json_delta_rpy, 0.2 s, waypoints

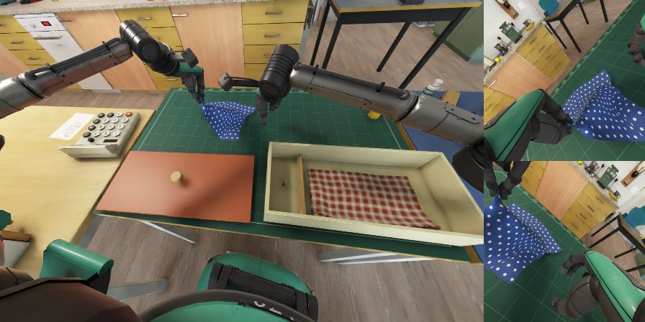R 580 92 70, -2 0 -100, 97 25 -2, 44, tips 15 17 124, 24 76 125, 6 76 125, -10 40 66, -21 39 60. L 599 310 101, -1 0 -100, -99 14 1, 0, tips 13 -39 125, 21 -49 125, 6 -46 125, -11 -43 56, -22 -42 51. Base. Camera 187 24 422, 52 21 -83, 27 -96 -7

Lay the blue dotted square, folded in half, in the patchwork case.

{"right": {"position": {"x": 0.0, "y": 0.0, "z": 0.1}, "thumb": {"thumb_x": 0.0, "thumb_y": -0.7, "thumb_z": 0.2}, "index": {"index_x": -0.7, "index_y": 0.2, "index_z": 0.0}, "middle": {"middle_x": 0.0, "middle_y": 0.1, "middle_z": 0.0}, "ring": {"ring_x": 0.0, "ring_y": 0.1, "ring_z": 0.0}, "little": {"little_x": 0.3, "little_y": -0.1, "little_z": 0.0}}, "left": {"position": {"x": 0.9, "y": -0.1, "z": 0.8}, "thumb": {"thumb_x": 4.6, "thumb_y": -28.8, "thumb_z": -13.2}, "index": {"index_x": -2.1, "index_y": 14.1, "index_z": -5.9}, "middle": {"middle_x": -1.4, "middle_y": 11.6, "middle_z": -7.2}, "ring": {"ring_x": 0.3, "ring_y": 0.4, "ring_z": 0.0}, "little": {"little_x": 0.5, "little_y": 0.4, "little_z": 0.2}}, "base": {"forward": 0.1, "left": 0.0, "turn_left": 0.0}}
